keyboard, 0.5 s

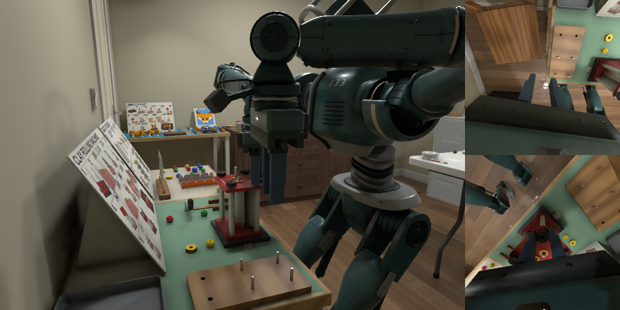R 58 212 689, 1 100 0, -24 0 -97, 26. L 58 146 412, 0 100 0, -14 0 99, 29. Base. Camera 372, 0 22 98, 100 1 0

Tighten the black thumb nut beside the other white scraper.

R> a1 s1 e25 x26
